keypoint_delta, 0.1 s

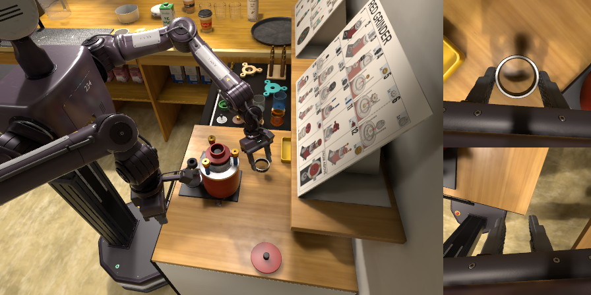R -197 624 325, 0 100 0, 20 0 -98, 32. L 88 824 620, 19 93 -32, -86 0 -50, 58. Base. Camera 856, -6 76 65, 100 7 0

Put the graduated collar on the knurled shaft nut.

R500500500 L490461500508500506491500496 B500500500
